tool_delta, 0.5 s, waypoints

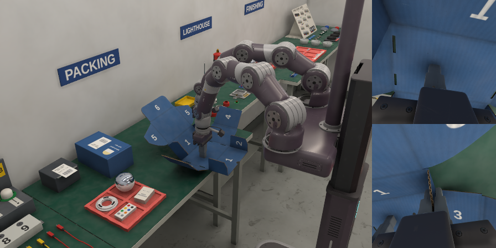R 50 846 1543, -2 100 2, 52 -1 85, 8. L 50 896 1374, 0 100 0, 53 0 85, 0. Base. Camera 911, -2 47 88, 100 3 0

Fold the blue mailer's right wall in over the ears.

R440497509501504499499 L501500507500501500500 B500500500
